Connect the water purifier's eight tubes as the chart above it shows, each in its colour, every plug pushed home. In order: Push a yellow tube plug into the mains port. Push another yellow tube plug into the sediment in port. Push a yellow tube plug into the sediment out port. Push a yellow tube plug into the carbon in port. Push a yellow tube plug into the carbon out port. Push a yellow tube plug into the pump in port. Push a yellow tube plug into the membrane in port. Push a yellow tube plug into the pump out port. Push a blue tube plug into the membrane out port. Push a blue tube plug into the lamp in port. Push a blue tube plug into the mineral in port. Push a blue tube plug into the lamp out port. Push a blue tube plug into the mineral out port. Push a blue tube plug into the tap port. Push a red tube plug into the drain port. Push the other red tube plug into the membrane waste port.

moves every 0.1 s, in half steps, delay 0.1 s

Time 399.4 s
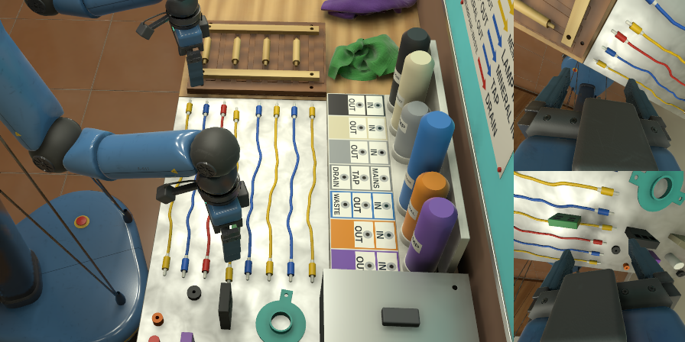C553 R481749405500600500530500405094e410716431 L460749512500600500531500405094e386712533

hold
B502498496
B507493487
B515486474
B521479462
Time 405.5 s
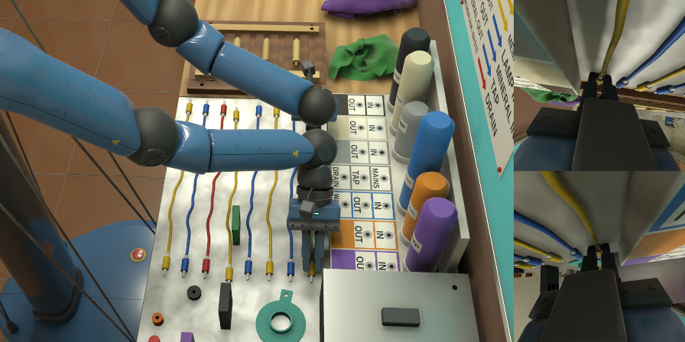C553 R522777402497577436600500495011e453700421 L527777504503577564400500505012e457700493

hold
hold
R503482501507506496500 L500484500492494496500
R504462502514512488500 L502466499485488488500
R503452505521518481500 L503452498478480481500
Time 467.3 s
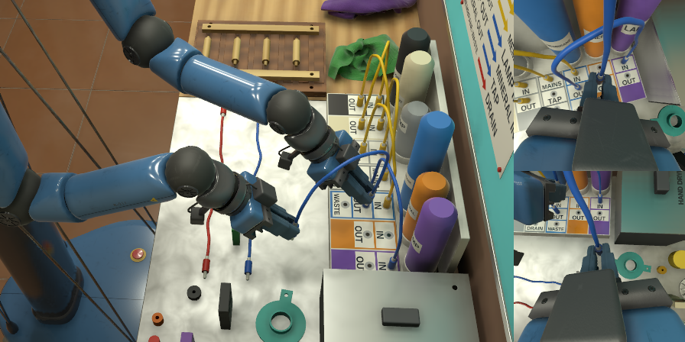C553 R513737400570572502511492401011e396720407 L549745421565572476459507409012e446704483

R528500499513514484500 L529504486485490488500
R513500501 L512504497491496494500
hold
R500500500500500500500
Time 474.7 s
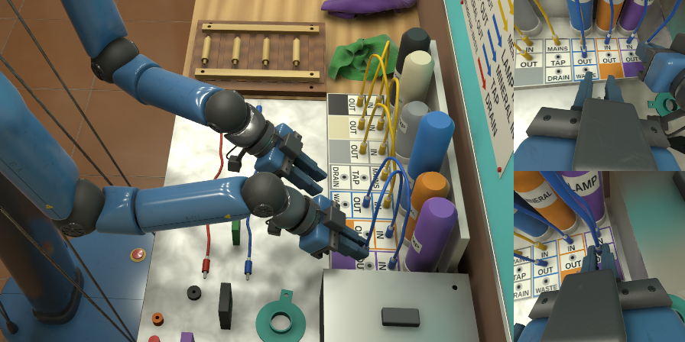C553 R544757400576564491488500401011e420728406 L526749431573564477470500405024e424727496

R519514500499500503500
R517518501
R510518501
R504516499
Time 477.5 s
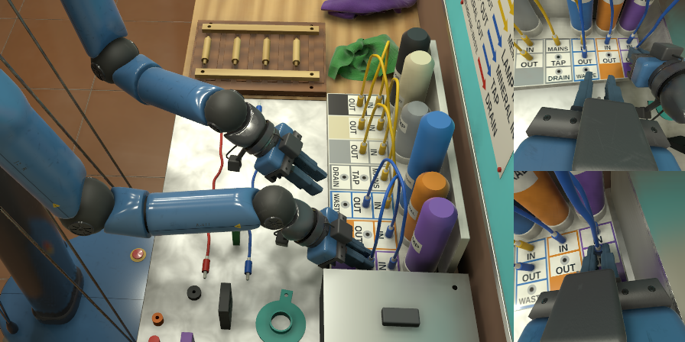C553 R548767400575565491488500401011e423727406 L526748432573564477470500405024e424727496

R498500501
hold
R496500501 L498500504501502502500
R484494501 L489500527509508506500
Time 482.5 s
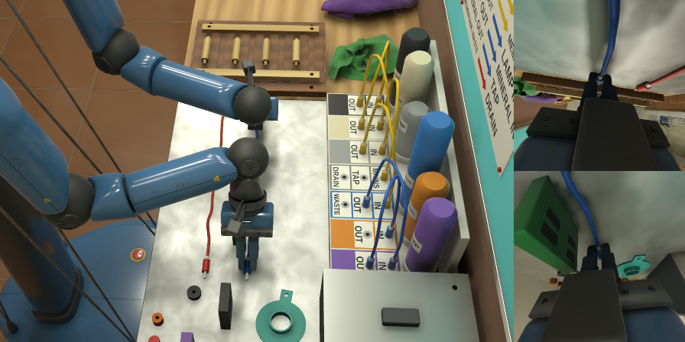C553 R491777404498591459600500495012e415729410 L496777506503576564400500505012e423728504

R509452503511514491500 L508454495477482484500
R514448503520526480500 L512450492469476478500
R520450506524532475500 L519452485465472475500
R528456506527534472500 L525456476465472475500
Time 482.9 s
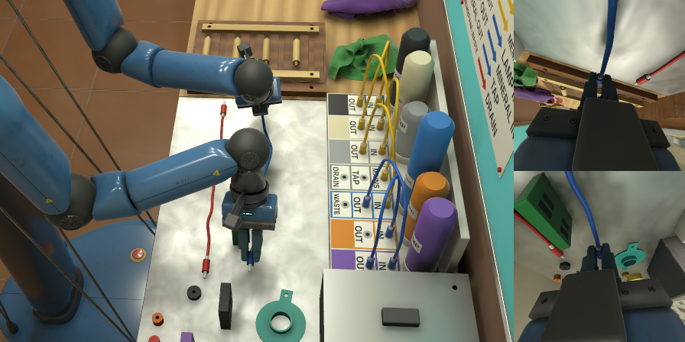C553 R493768405501594467598493484012e416729410 L498768505506586551401512491012e422729506

R536462507527534472500 L534462468465472475500
R544468512527534472500 L539468460464472474500
R549472513529534471500 L543474453464472474500
R553474515529534471500 L546478443464472474500
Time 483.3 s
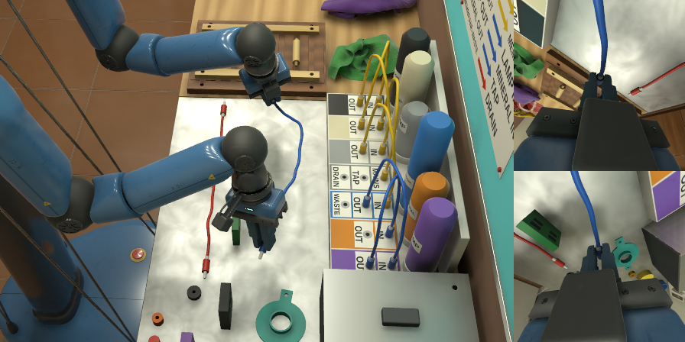C553 R501759407515598485587479456012e417729408 L505759498515595527410525464012e425728507

R556480516527534472500 L550482434464472474500
R558484519527534472500 L553488427464472474500
R561488520529534471500 L557492422465472473500
R565490519529534471500 L557494419464472471500
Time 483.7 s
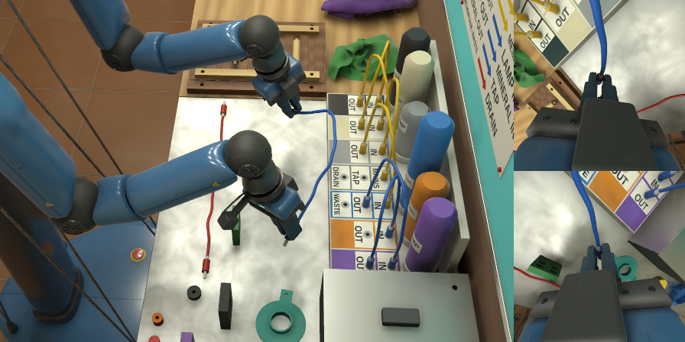C553 R513755411534594499567475430012e419728407 L516755484531595506426528438012e428727505

R568494520529534471500 L559498418462472472500
R568498520526534471500 L562502419462472472500
R569502517526534471500 L563504425462474472500
R566504514527534472500 L561506433464474474500
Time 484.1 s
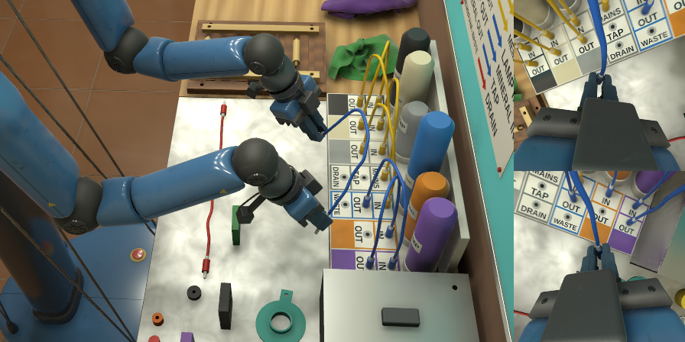C553 R529753415555584507540481410012e420728407 L530755466551586489448521417012e430726503

R562506510526532474500 L559508447467474476500
R555508507522528476500 L552508463470478476500
R542508506517522482500 L541508478478482481500
R528504503513516487500 L527506490484488487500
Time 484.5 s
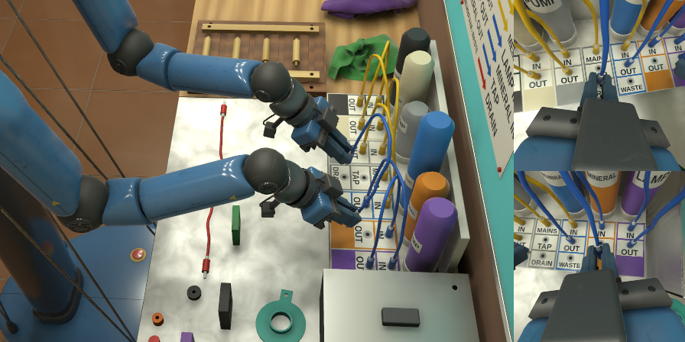C553 R543755417571570507514495401012e422728408 L543756454568571481468505405012e432725500

R514502500 L513504498493494493500
R502500499501502497500
hold
hold
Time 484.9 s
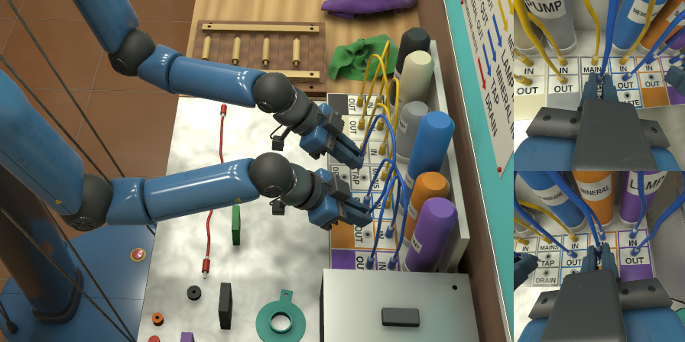C553 R547755417576565505507500400012e423727408 L547757452573565480474500403012e433725500

R500500500
R503502501499500498500 L502500499
R512510500500500486500 L509506499
R517520501503500472500 L518512498
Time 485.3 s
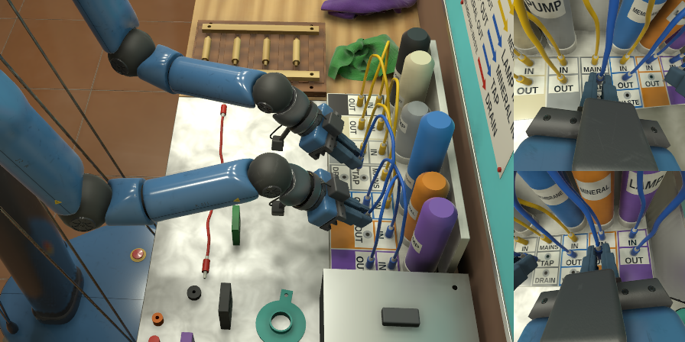C553 R547755417577564505506500400012e423727408 L547757452573565480474500403012e433725500

R512522500502500467500 L516514499499500498500
R504518499501498468500 L510514501
R500516500500498478500 L504516499
R499516498501500490500 L502514499
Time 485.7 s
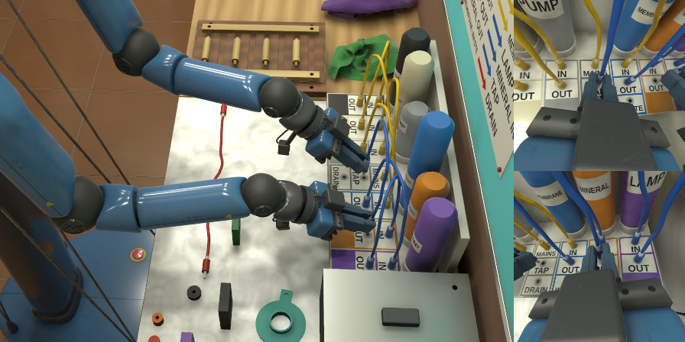C553 R550760417589546506507500400012e418729408 L550760452574564480474500403012e435724499

R500514500 L500514500
R500514500 L498514501
R500516500 L499516503501500502500
R497518499499500503500 L498516501501500504500
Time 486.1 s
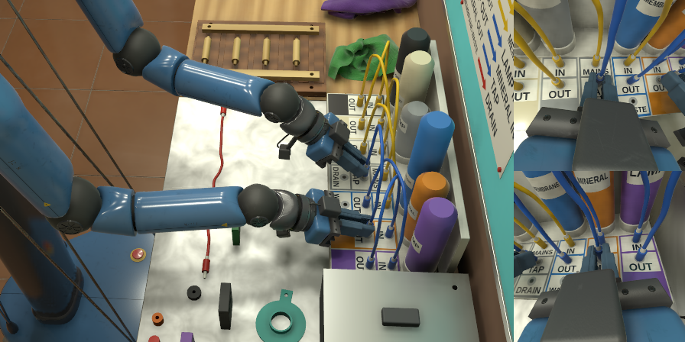C553 R550763417591541506507500400012e417729408 L551764452574564480474500403012e435724499

R497518499 L498514501
hold
hold
hold
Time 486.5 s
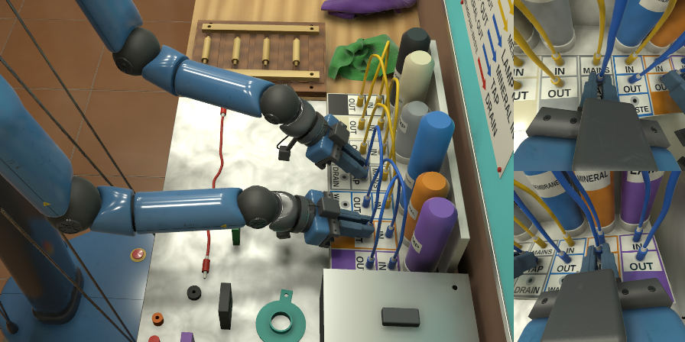C553 R550764417591540506507500400012e418729408 L550765452574565480474500403012e436724499

hold
R499526498500500507500 L500518500502500503500
R499536498499500510500 L498528501503500505500
R499542498500500512500 L498536501503500508500
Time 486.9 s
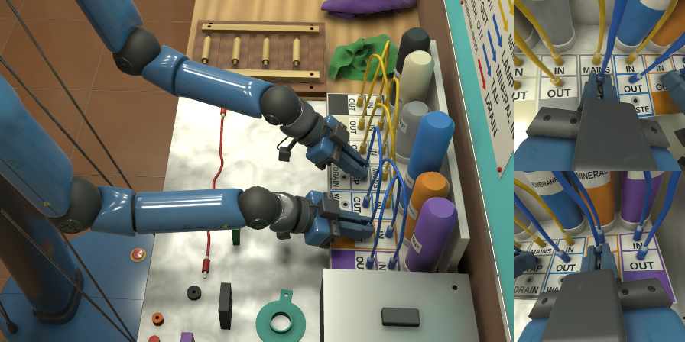C553 R550765417591541506507500400012e418729408 L550765452574564480474500403012e436724499

R498552497499500513500 L499546503503500512500
R498560497498500516500 L499550503
R498566497 L498552504503500512500
R498566497500500519500 L498554504504500514500
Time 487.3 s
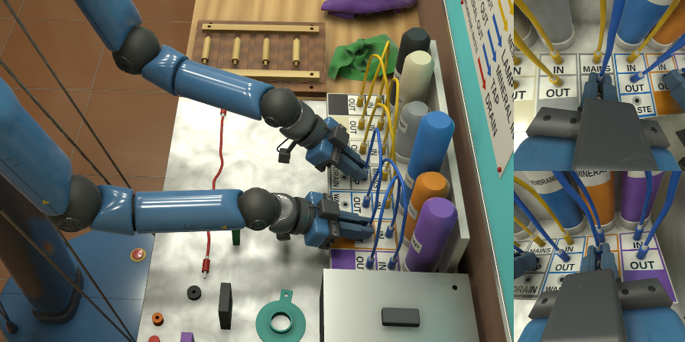C553 R550765417591540506507499400012e419728408 L550767452574564480474500403012e437723498

R501552497499500517500 L498548504504500514500
R502526499499500510500 L498524501503500508500
R500498500501500502500 L500500500499500503500
R500492500500500500500 L500494500500500500500
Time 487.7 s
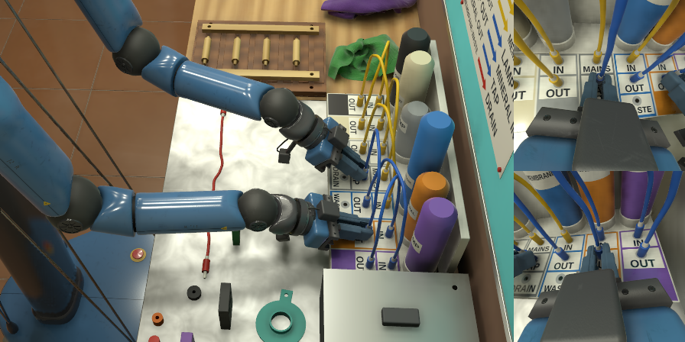C553 R549766417591541506507500400012e419729408 L551767452574564480474500404012e436724498

L500492500
hold
L500492500499500498500
R500492500501500497500
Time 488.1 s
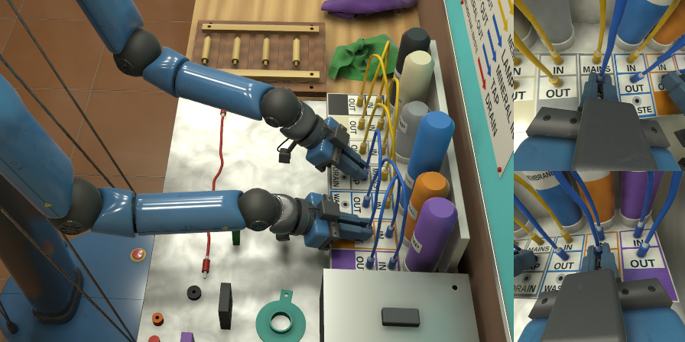C553 R549766417591542506507500400012e417729408 L551767452574564480474500404012e435724499

hold
hold
R500496500501500497507 L497496499499500498507
R500498500499500498512 L497498499499500498512
R500500500
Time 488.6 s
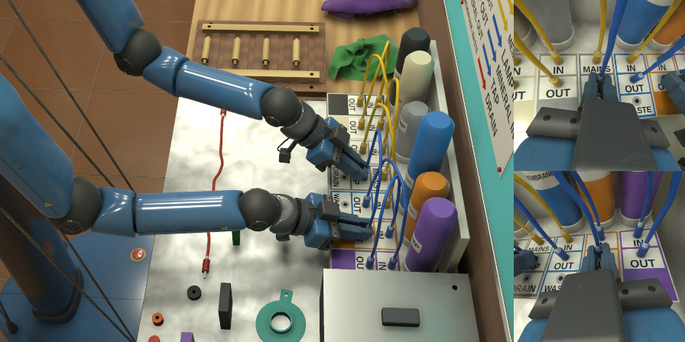C553 R549766417591542507507500400012e417729408 L551767452574565480474500403012e435724499

L498500501500500500500
hold
R494502499 L494502502
R478490500499500503500 L479494504503500501500
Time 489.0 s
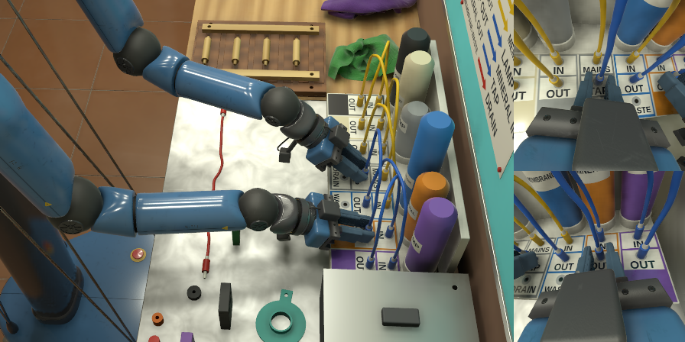C553 R550766417591541506507500400024e418729408 L551766452574564480474500403024e436724499

R460476500496496505500 L462486511505504504500
R450472497485488514500 L450480519515512512500
R448472494475480524500 L448478527526520518500
R446474495471474529500 L449482536531526522500
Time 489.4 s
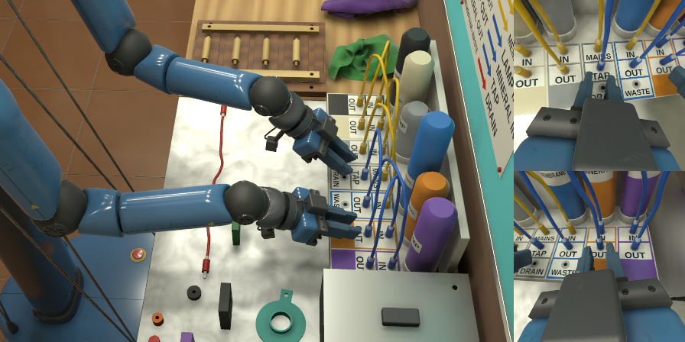C553 R541761417587549508514493401024e411730407 L542763455568570481468506406024e430726501

R444478491469472533500 L448486544535528525500
R440482489469472533500 L445486551535528525500
R436484487469474533500 L441486556535526525500
R431488486467474534500 L434488560536526526500
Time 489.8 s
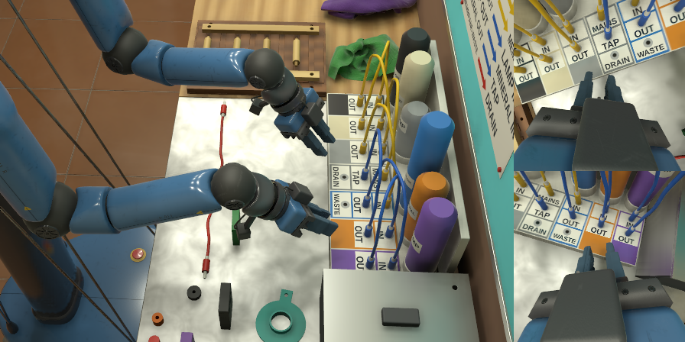C553 R528756415571570511537476410024e408730407 L530759465551585489446522418024e428727503

R425490484467472534500 L429490563536526526500
R422494484469472533500 L429494566536526526500
R421498485469472533500 L425498568536528526500
R416502486467474534500 L421500566535528527500
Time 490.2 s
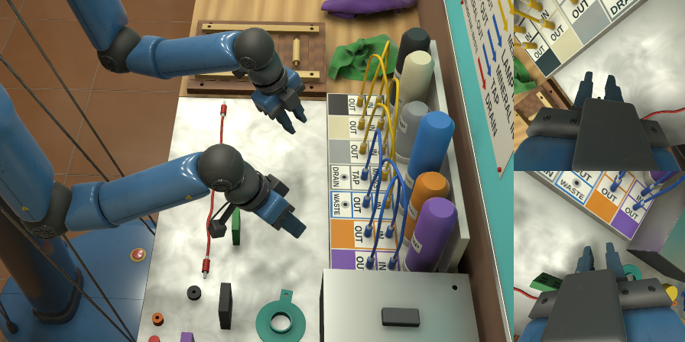C553 R511754411550587504561468428024e407730407 L514757479533594505427529439024e426728505

R414506485467474534500 L419502565535526525500
R414510485467472534500 L417506564536526522500
R413512488467472534500 L418508561535528520500
R416516488467474534500 L420510557534530516500
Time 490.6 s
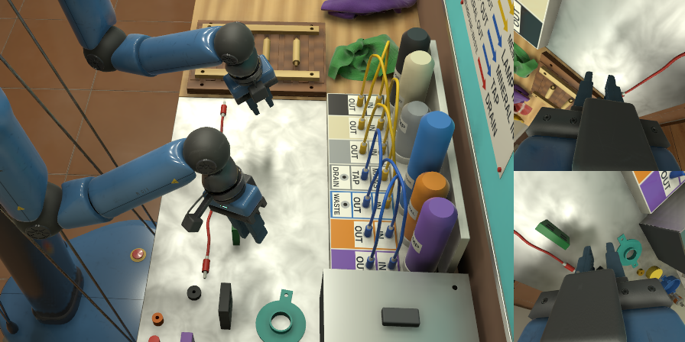C553 R492756408528595489582470451024e403731407 L496758493520595524411528463024e417730508

R423518488469474533500 L426514551535532513500
R431522490468472528500 L436518544536532515500
R441526493467470522500 L445520536536530515500
R456528495470472520500 L457520526534528516500
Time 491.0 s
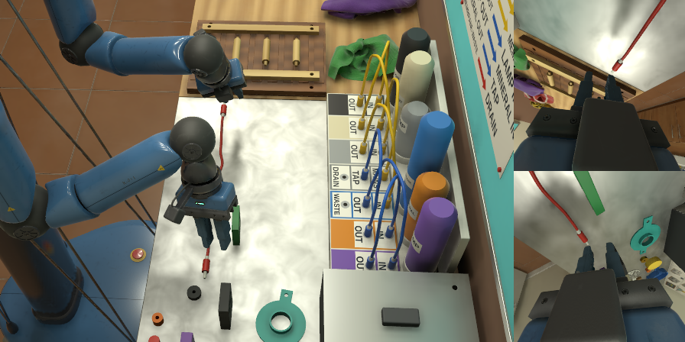C553 R476760406511595470595481476024e397731406 L481761504518588544403524493024e404731514

R471524495475474516500 L470520517530524516500
R484520498480480513500 L487518509523518513500
R494516499486486512500 L495512503515512509500
R500508500 L500506500508506504500
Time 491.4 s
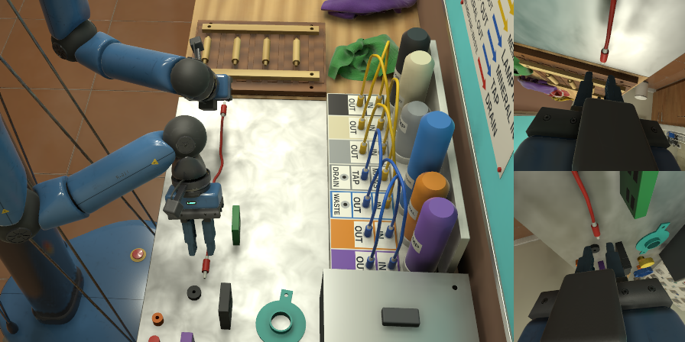C553 R470765405507589454599490496024e393731405 L475765507518579559402513514024e399731517

hold
R500500500500500500500
hold
R500502500 L500502500501498502500
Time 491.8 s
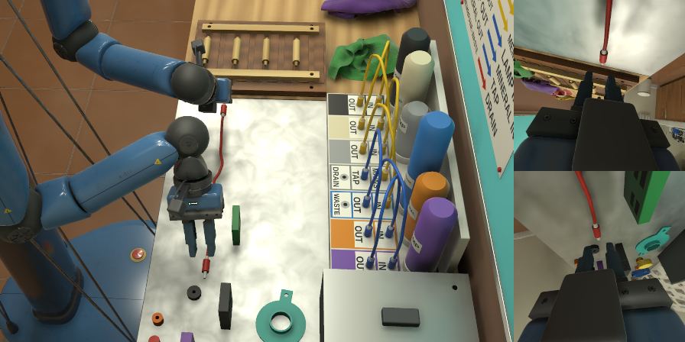C553 R470766405506588453600492498024e393731405 L475766507518578560402511516024e399731517

R501518502498502504500 L502518499502494506500
R503536501497504509500 L503534501503488512500
R504540499496504512500 L504540499504486514500
R502538499495504511500 L503536498504488509500
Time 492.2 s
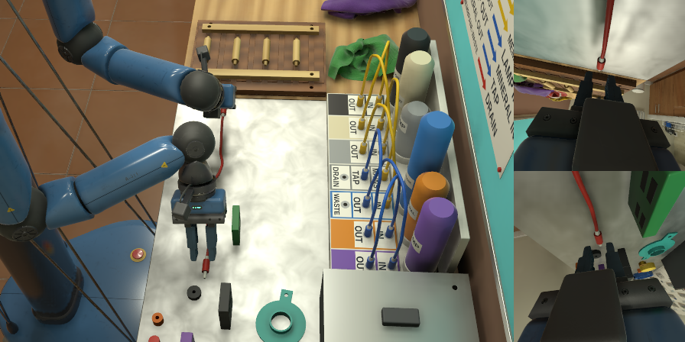C553 R470771405501587451600496496024e395731406 L476771507510578562401504510024e403731515

R500530500 L499528498502492506500
R500520500 L497520499501496504500
L497510499
R497502499
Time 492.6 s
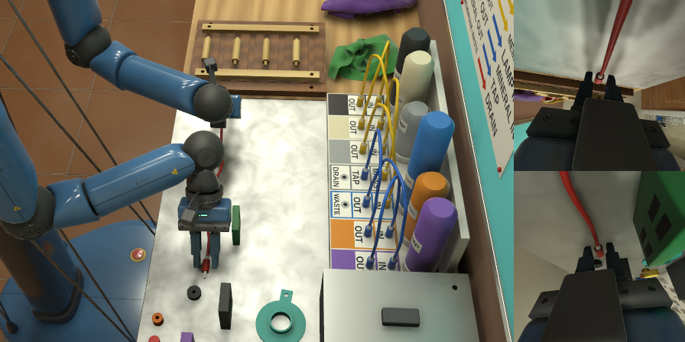C553 R471777405498586450600500495024e397731406 L476777507502577564400500504024e407731512

L500500500
R501500502500500500476 L500500500500500500476
hold
R500500500
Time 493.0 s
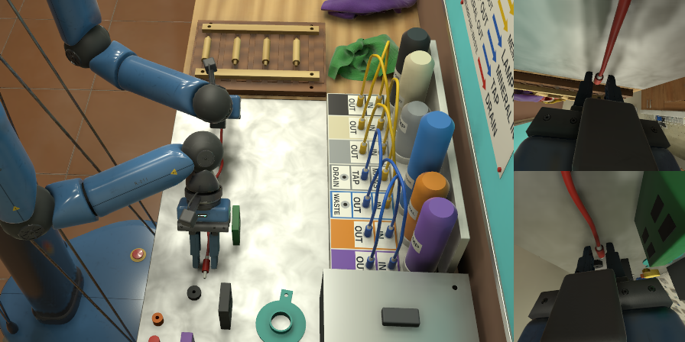C553 R471777405498586450600500495024e397731406 L476777507503577564400500504023e407731512

hold
hold
hold
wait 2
R502474499502500496500 L503474501496506491500
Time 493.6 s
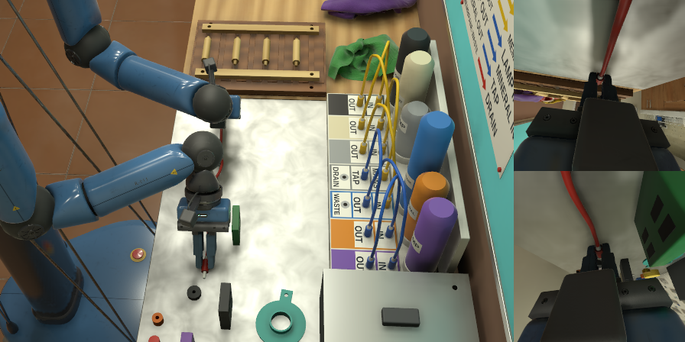C553 R471777405498586450600500495012e397731406 L476777507503577564400500504012e407731512

R503448501504502492500 L503448501490510481500
R501438502515512483500 L502440499477498477500
R504440502525522472500 L502440499468482473500
R509442503530528469500 L507440496462474472500
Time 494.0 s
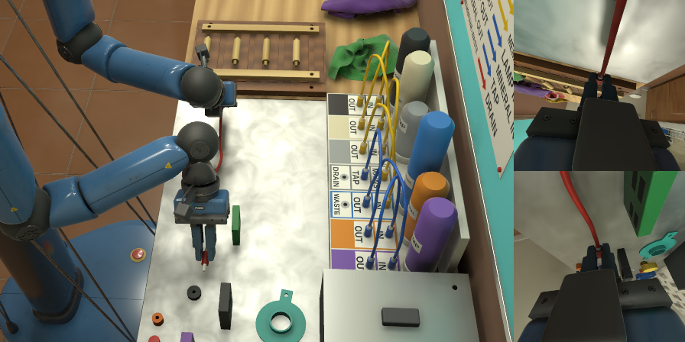C553 R471768405502589455599493491012e396731406 L476768507514582556401512506012e401731516

R516442506531530470500 L512440490460472471500
R527446511532532472500 L520444482458470473500
R534452516531532475500 L526450478460470476500
R543458522532534479500 L533456471461470478500
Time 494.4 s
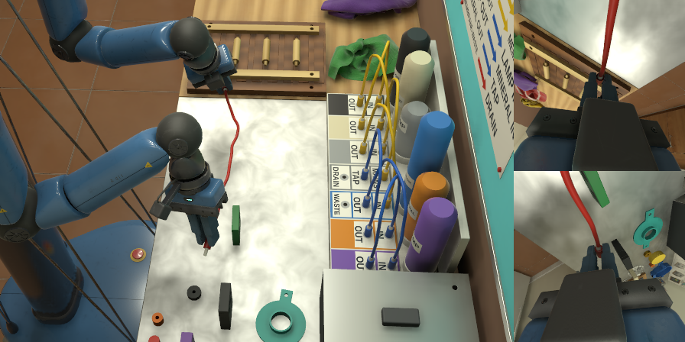C553 R475755407516595475590475465012e394731406 L479755505523592533408531478012e398731517

R551466526531534482500 L540460462462470482500
R561476532532532479500 L546468453463470488500
R570484538531532475500 L552476444463470491500
R579492544529532471500 L561484436463470484500
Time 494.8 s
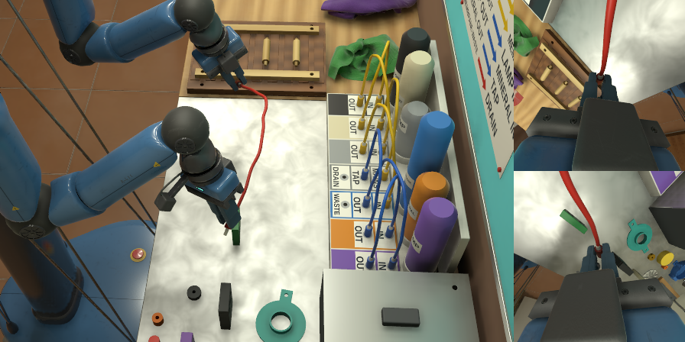C553 R486748413528596493573474437012e401731407 L487746496531594512421532448012e405731514

R587500548531532470500 L567490430463470476500
R592508552531530470500 L570496425462472472500
R597514553530530469500 L577502423461472470500
R601522551531532470500 L580508426461472470500
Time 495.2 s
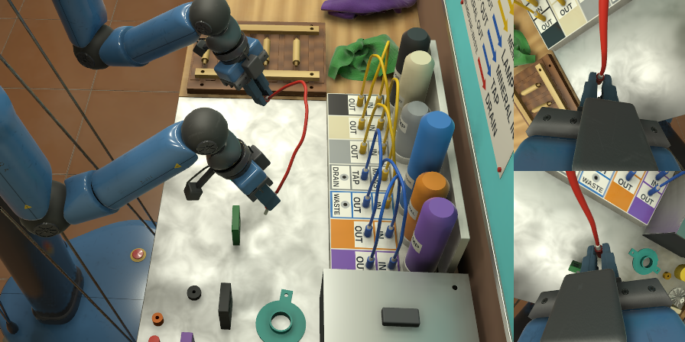C553 R505747423547588505549478416012e406731408 L502743481544589494441524423012e412731511

R603526547531532470500 L582514427462472472500
R595526538527528472500 L579516441465474473500
R581524528524526475500 L570516457469476475500
R558518515520520480500 L552516473475482480500
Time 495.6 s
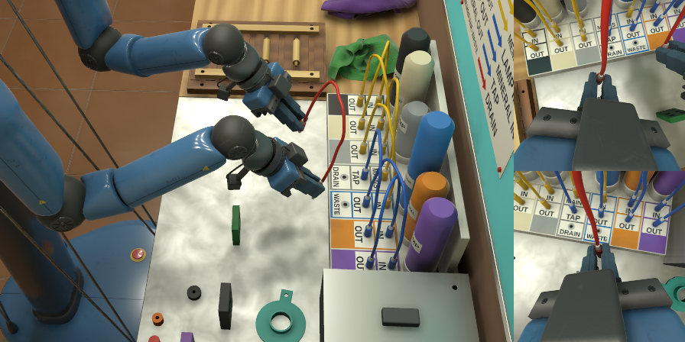C553 R527753433567574510524491403012e413730410 L520746466564574482463510408012e415730509

R538512506513514484500 L534512487483488485500
R517506501506508491500 L517506496492494491500
R503502501
L498500501500500500500
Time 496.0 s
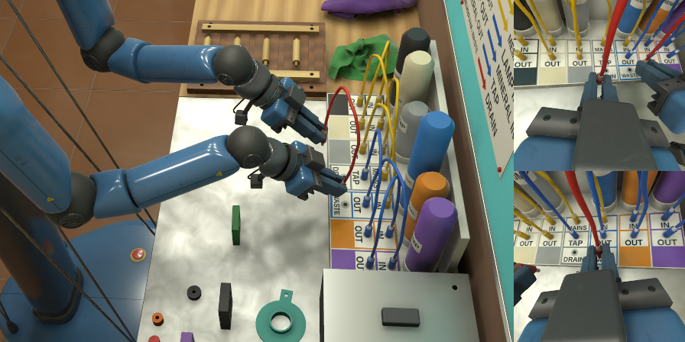C553 R537756435576565509511501401012e415729411 L529748462574564480474500404012e416730508

hold
R500502500
R509510499499498491500
R516518499501498483500
